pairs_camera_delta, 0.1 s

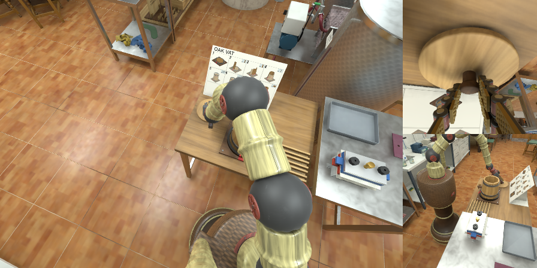R 55 -166 1114, 1 -28 96, -100 -1 0, 30. Base. Camera 1762, 0 -44 -90

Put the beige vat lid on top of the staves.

position x=+0 y=-4 z=-9 grip=-30 | base forward=+0 left=+0 turn_left=+0.0
